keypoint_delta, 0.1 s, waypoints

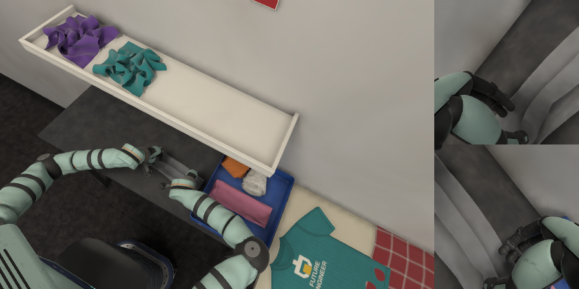R -5 927 291, -3 100 -5, 39 6 92, 31, tips 13 18 105, 17 62 105, 3 62 105. L -150 926 382, -4 100 -5, -55 -6 -83, 28, tips 13 -21 104, 18 -60 105, 4 -62 105. Base. Camera 1776, 10 89 45, 99 -12 0

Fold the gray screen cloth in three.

R502502511510503523502497506t500504499i500496500m500498499 L510502505505504510513498516t500504500i500500500m500501500 B500501500
